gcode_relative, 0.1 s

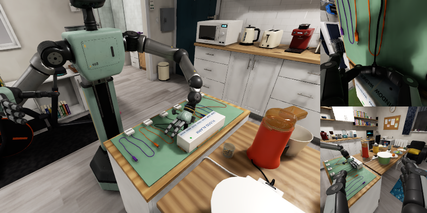R 467 -364 381, 71 69 -15, 71 -70 8, 126, tips 0 -75 145, 23 74 147, 0 74 147, -23 74 147. L 628 122 40, 13 -68 -72, 2 72 -69, 5, tips 0 13 127, 23 -78 145, 0 -10 130, -23 -78 145. Base. Camera 1065 -334 624, -67 53 -53, 64 77 -4

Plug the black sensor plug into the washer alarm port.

T2 G91 G1 X0.3 Y0.9 Z0.2 A-0.1 B-0.4 C0.0 S0.0
T2 M100 (thumb) 0.0 10.0 5.0
T2 M100 (middle) 0.0 -14.0 9.0
